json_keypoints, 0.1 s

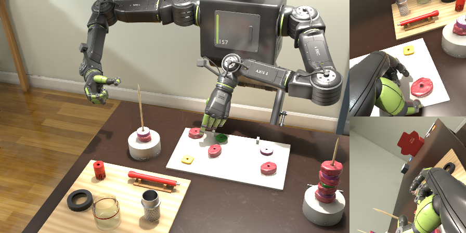R 511 -285 212, 18 98 13, 98 -17 -6, 34, tips 16 13 109, 15 81 110, 7 43 74, -10 40 66, -21 39 60. L 402 -22 56, 7 -37 -93, -98 -20 0, 33, tips 15 -14 124, 15 -79 125, 7 -44 74, -10 -40 66, -21 -39 59. Base. Camera 1466 360 917, -74 -34 -59, -38 92 -5
{"right": {"points": [489.2, -402.0, 196.1, 484.3, -280.3, 213.3, 537.2, -289.6, 210.2], "thumb": [15.7, 13.3, 109.0], "index": [15.4, 80.6, 110.3], "middle": [6.7, 43.5, 74.3], "ring": [-9.5, 40.1, 65.7], "little": [-21.5, 38.7, 59.6]}, "left": {"points": [393.2, 22.2, 166.7, 376.2, -27.4, 55.6, 427.9, -17.1, 55.6], "thumb": [15.3, -13.7, 124.3], "index": [15.1, -79.3, 125.4], "middle": [6.5, -43.6, 74.0], "ring": [-9.8, -40.2, 65.7], "little": [-21.0, -39.2, 59.1]}, "base": [0.0, 0.0, 0.000]}

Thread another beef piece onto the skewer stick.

{"right": {"points": [489.3, -402.2, 195.9, 484.4, -280.5, 213.1, 537.2, -289.8, 210.0], "thumb": [15.7, 13.8, 109.6], "index": [15.9, 80.3, 110.3], "middle": [6.7, 43.5, 73.6], "ring": [-9.7, 40.3, 65.1], "little": [-21.1, 38.8, 59.0]}, "left": {"points": [396.0, 8.6, 156.7, 378.9, -40.9, 45.6, 430.4, -30.7, 45.5], "thumb": [15.2, -14.0, 124.3], "index": [15.1, -79.1, 125.4], "middle": [6.6, -43.6, 74.1], "ring": [-9.9, -40.3, 65.6], "little": [-21.5, -39.2, 58.7]}, "base": [-0.1, 0.1, 0.000]}
